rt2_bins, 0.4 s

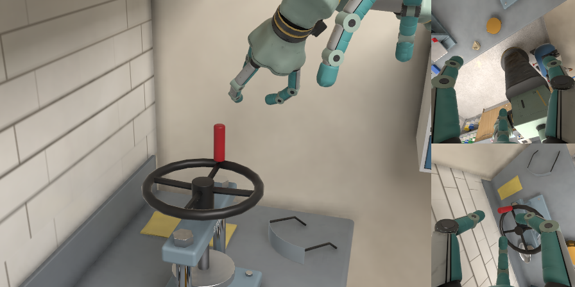R 678 -317 452, 44 -44 -78, -37 71 -60, 58, tips 0 -45 147, 29 17 147, -29 17 147. L 454 -1 585, 0 0 -100, 0 -100 0, 142, tips 0 82 147, 71 -41 147, -71 -41 147. Camera 482 548 724, 27 -88 -39, -96 -29 0

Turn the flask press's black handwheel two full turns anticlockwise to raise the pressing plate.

0 168 103 112 87 109 165 219 128 141 128 118 121 128 138 121 128 128 128 128 128 128 128 0 128 128 128 128 128 128 128 128 128
